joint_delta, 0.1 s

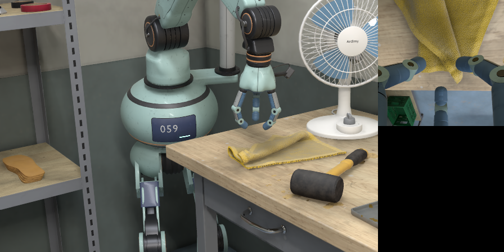R joints -17 37 73 -3 68 31, 521 162 902, -14 -4 -99, 96 -23 -13, 44, tips 0 -30 147, 26 15 147, -26 15 146. Torso joints 220. Camera 1977 -165 1337, -95 11 -28, 12 99 -5

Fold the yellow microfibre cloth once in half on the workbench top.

R499499504501499521501t500500500i500500500m500500500
